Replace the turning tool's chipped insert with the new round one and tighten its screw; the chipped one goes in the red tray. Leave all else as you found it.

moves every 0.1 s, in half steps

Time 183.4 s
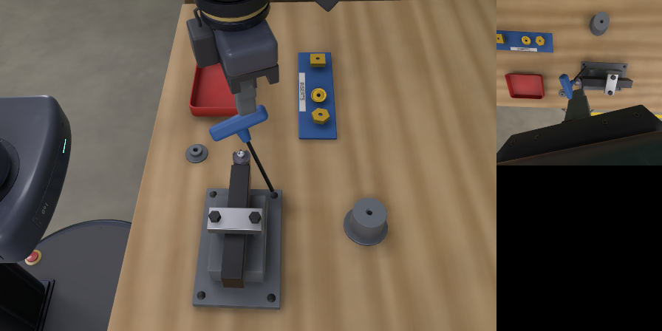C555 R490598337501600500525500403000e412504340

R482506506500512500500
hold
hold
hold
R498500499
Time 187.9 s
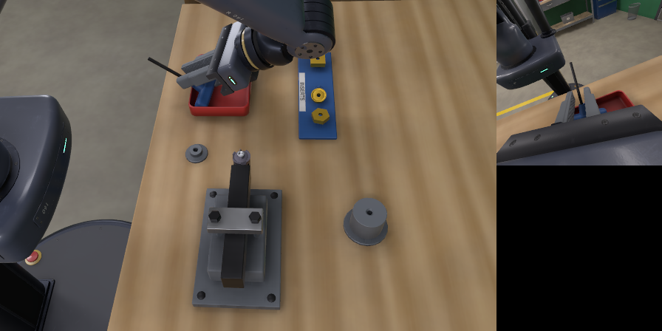C555 R462631387415550517519500598020e456539361

R482508500
hold
hold
hold
R498498499500500500480
hold
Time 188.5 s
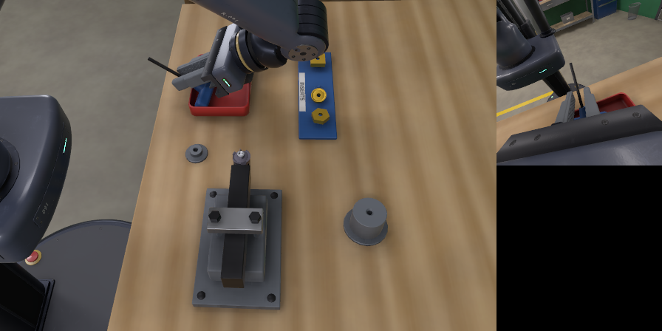C555 R460632387415550517519500598016e456539361

hold
hold
hold
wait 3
R500482500498500499500
R503462503495500496500
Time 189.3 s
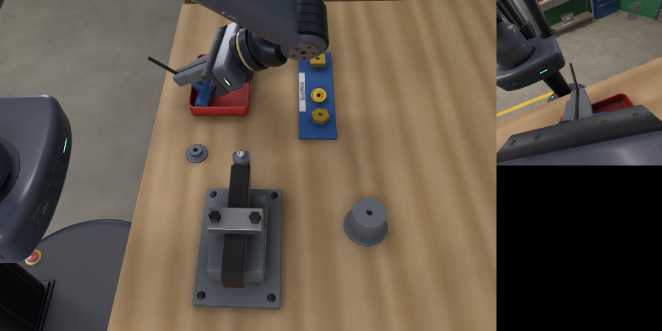C555 R460632387415550517519500598004e455538361

R508446499492500491500
R516438490486500486500
R531444471475502477500
R544456453468504469500
R552462442464504465500
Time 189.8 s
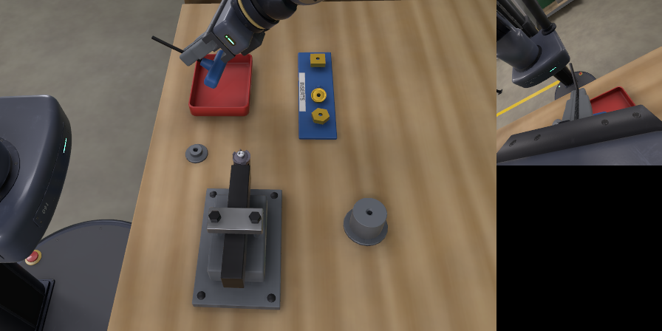C555 R468617382426567507523515596004e446527359

R552468439464502465500
R552472439463504462500
R555470436463506460500
R556470437466506459500
R558474439466504459500
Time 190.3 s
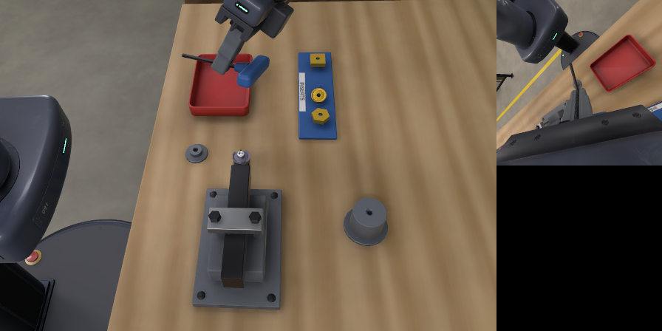C555 R482609366452587484536535586004e437519355

R559478437467506458500
R558482439469506456500
R556484437469506456500
R558486439469506456500
R558492439471506456500
